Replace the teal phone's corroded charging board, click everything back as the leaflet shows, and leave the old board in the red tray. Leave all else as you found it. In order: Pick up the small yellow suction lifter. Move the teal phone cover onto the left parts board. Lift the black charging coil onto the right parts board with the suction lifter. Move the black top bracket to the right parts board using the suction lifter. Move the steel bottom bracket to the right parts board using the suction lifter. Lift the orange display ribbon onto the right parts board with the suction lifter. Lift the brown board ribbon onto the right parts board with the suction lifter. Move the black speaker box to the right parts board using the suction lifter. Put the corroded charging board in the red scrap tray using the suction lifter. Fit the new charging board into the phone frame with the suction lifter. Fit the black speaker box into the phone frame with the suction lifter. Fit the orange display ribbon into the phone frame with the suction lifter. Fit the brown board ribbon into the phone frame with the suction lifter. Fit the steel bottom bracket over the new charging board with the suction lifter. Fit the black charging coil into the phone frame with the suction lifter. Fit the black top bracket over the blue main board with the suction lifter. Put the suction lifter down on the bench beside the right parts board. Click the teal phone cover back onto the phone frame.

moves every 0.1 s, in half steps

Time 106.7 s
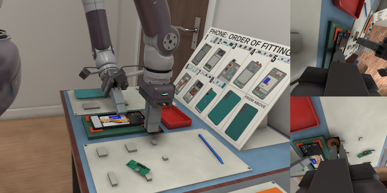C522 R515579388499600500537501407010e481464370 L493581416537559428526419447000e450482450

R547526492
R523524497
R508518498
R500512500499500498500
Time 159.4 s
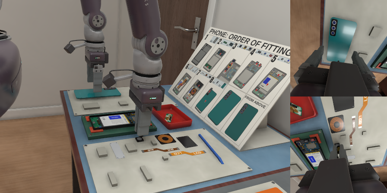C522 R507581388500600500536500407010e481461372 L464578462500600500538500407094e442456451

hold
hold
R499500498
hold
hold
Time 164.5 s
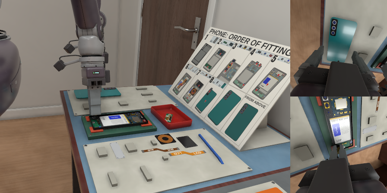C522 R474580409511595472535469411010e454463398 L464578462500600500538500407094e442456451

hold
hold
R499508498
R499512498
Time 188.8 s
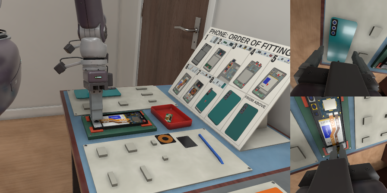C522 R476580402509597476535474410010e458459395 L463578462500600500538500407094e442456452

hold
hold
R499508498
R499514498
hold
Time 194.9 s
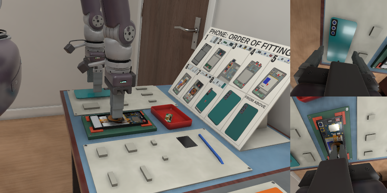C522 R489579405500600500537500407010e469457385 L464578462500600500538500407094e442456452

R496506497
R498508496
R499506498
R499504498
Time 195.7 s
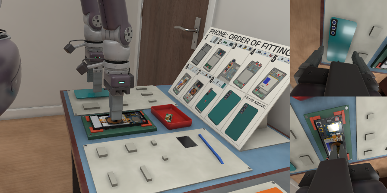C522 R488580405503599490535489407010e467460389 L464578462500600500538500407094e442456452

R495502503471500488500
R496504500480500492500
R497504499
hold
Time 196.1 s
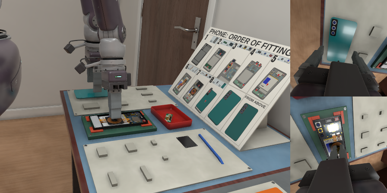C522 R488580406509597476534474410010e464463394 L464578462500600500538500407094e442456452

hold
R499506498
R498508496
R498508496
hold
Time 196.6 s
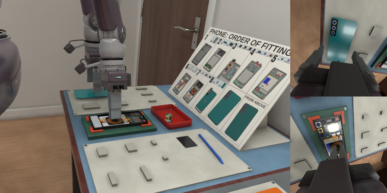C522 R488580406509597476534474410010e464463394 L463578462500600500538500407094e442456452

hold
hold
R498504496
R498500496
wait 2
R499492498
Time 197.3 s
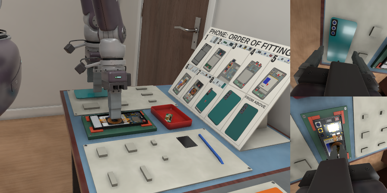C522 R488580406509597476534474410010e464463394 L464578462500600500538500407094e442456452

R503482496
R518474491503500501500
R537472485505500502500
R564480476508500503500
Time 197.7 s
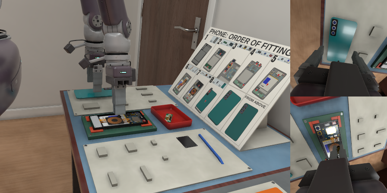C522 R492576404508597478534476409010e466460390 L463578462500600500538500407094e442456452

R587488469511500504500
R597496466513500503500
R598502464513500503500
R598506464513500503500
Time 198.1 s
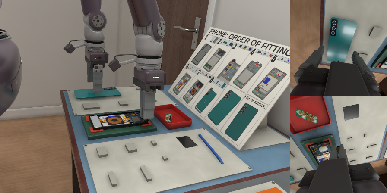C522 R513575397504599487535486407010e478461380 L464578462500600500538500407094e442456452

R597510466513500503500
R594516468513498503500
R586520470513498503500
R564522476512500501500
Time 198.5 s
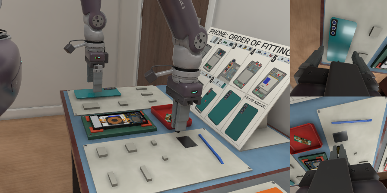C522 R533578391500600497536497407010e490470372 L464578462500600500538500407094e442456452

R539522485
R517516494504500498500
R504508500502500499500
hold
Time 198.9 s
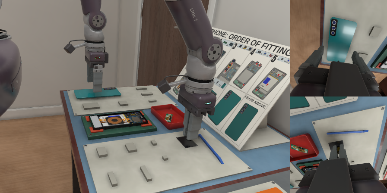C522 R539582389500600500536500407010e494475370 L464578462500600500538500407094e442456452

R497500499
hold
hold
R497504499
R496512500500498500500
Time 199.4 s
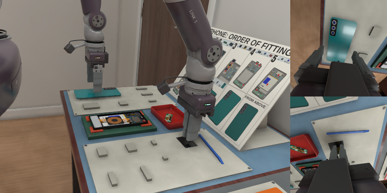C522 R538583389500600500536500407010e494475370 L464578462500600500538500407094e442456452

R496512502
R498510501
hold
hold
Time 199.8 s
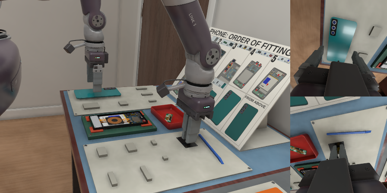C522 R538585389501600500537500407010e494477370 L464578462500600500538500407094e442456452

hold
R497494499
R496482500
R483468506
R466462517
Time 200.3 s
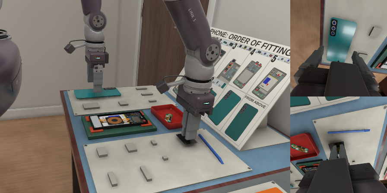C522 R538582389500600500537500407010e492473370 L464578462500600500538500407094e442456452

R442464532
R422470544
R412478551
R409486551
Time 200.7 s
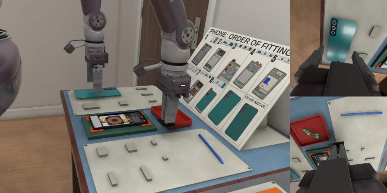C522 R522575399501600500537499407010e483464376 L464578462500600500538500407094e442456452

R411496550499502503500
R418504546
R438512533
R461518520
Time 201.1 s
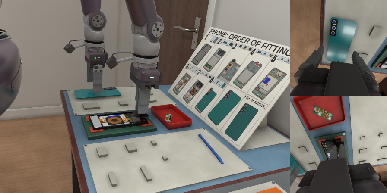C522 R505576408501600499536499407010e475461383 L464578462500600500538500407094e442456452

R480516510503500501500
R495508503
hold
hold
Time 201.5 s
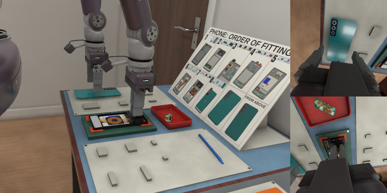C522 R503578410500600500536500407010e475462385 L464578462500600500538500407094e442456452

hold
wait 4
R496504497
R496510496
R498508496
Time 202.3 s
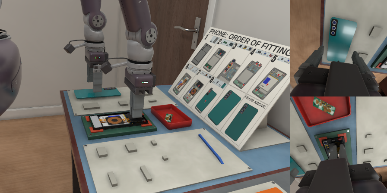C522 R502580409500600500536500407010e475463385 L464578462500600500538500407094e442456452

R499506498
R497504499
R497504499498500501500
R497504499487500497500
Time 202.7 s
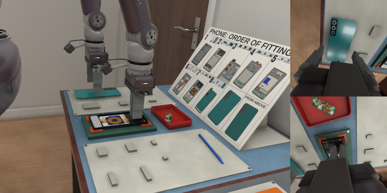C522 R503580410500600498536498407010e475464385 L464578462500600500538500407094e442456452

R496504500475500490500
R495504503469500487500
R496504502470500489500
R496504502481500494500
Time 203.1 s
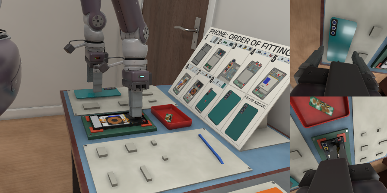C522 R503580410508597479534477409010e471467392 L464578462500600500538500407094e443456452

hold
hold
hold
R498508496500500500500
R498514496
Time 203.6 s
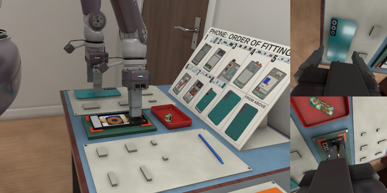C522 R502580410509597476534474410010e471468393 L464578462500600500538500407094e442456452

hold
hold
R496512497
hold
R498506496
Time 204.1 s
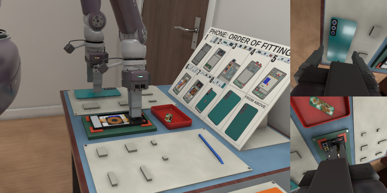C522 R502581411509597476534474410010e471469394 L464578462500600500538500407094e443456452

R498500496
hold
hold
R498492496 L510514502
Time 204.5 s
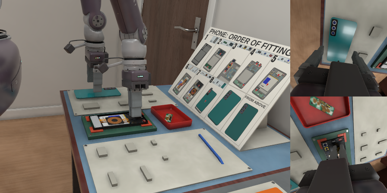C522 R502580410509597476534474410010e471469394 L464579462500600500538500407094e442456452

R500482496 L520530508
R514474488503502501500 L514530506
R530472476508504503500 L503522501
R552480460513506503500 L498514496
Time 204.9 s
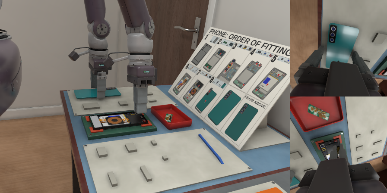C522 R507575407507598480533479408010e472465389 L467585464500600500538500407094e447462454

R571490446513506504500 L498506496
R581502439515508503500 L499502498
R582510441515508503500 L499500498500500500478
R574518447515508503500
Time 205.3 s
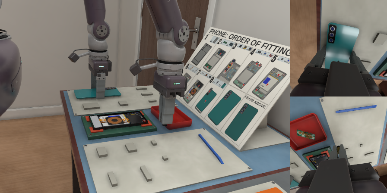C522 R525577395502600491528491404010e483466378 L467586463500600500538500407078e447463454

R561522456515508503500
R539524471513506503500
R521520485509504500500 L499498498500502500492
R508510494
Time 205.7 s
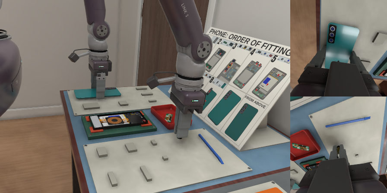C522 R533582389500600500524500403010e491471371 L467586463500600500537500407078e447463454

R501502497502500499500
hold
hold
R498508501 L500486496
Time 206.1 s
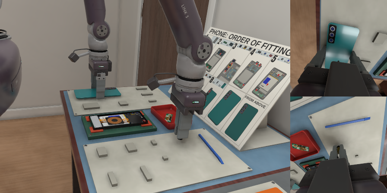C522 R533582389500600500524500403010e491471370 L467586463500600500537500407077e447463454

R496518502 L504472489
R498514501 L513462464
R497506499 L527458439
R499502498 L534466422
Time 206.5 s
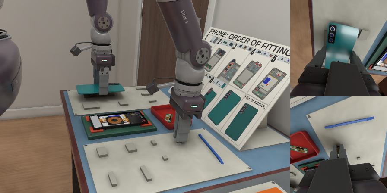C522 R532585389500600500524500403010e492474371 L470579456500600500537500407077e446457447

R499500498500500500536 L535480415
L538490411500500500500
L538496411
L538502411
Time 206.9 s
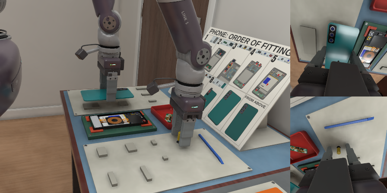C522 R533585389500600500524500403046e492474371 L480576435500600501537501407077e449456433

R497494499 L536506412
R497476499 L531508419
R497456499500500500540 L527510430
R494444488500500500540 L519510452
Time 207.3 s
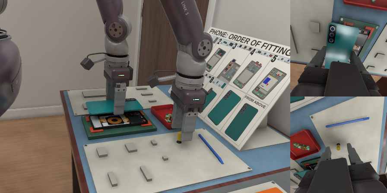C522 R533580389500600500524500403054e490470370 L486578420500600501537501407077e452460422

R489440474500500500540 L511506472
R485444461 L503504487
R480452452 L500500496
R482466455
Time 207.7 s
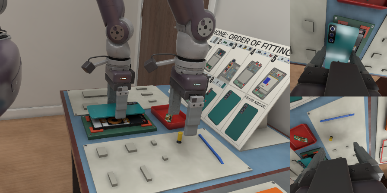C522 R530568381500600500524500403094e486459364 L488579416500600500537500407077e453462420

R486478469
R492488484
hold
hold
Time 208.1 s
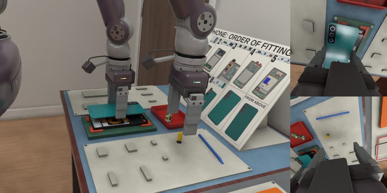C522 R528566377500600500524500403094e484456361 L488579416500600500537500407077e453462420

hold
R497498499
L497498499
L501500493
L503502485
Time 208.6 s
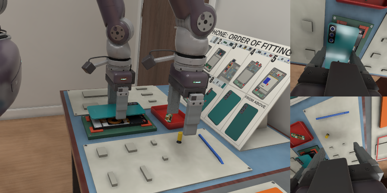C522 R528566377500600500524500403094e484456361 L488579415500600500537500407077e454462419

L508506476
L508512471
L505514479
L502510490
